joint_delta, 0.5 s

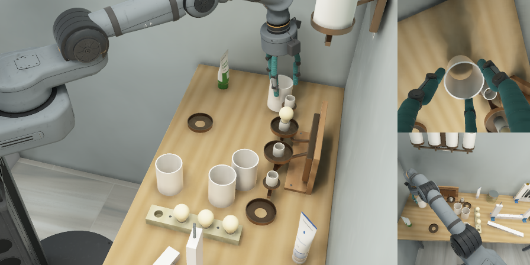R joints -6 3 74 38 -22 69 93, 775 30 102, 15 -4 -99, 94 -31 15, 70. Torso joints 801. Camera 120 -940 1010, 26 67 -70, 93 -37 0

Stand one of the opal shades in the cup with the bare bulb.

R519504356548466617430496
